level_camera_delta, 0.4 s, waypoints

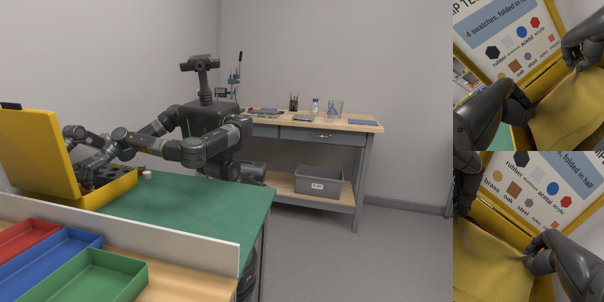R -681 449 1042, -8 96 -25, -30 -27 -91, 0, tips 15 41 122, 20 55 125, 4 56 124, -13 51 121, -27 53 110. L -525 440 991, -27 96 -13, 55 26 80, 0, tips 14 -35 124, 17 -48 125, 3 -45 125, -13 -47 122, -28 -49 110. Base. Camera 1307, 1 29 96, 100 -2 0

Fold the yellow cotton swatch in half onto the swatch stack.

R495516485494500502500t501515494i500490496m500497499r500500501l500501500 L495515485495499503500t503482493i502512495m501503499r500500500l500500500 B500500500
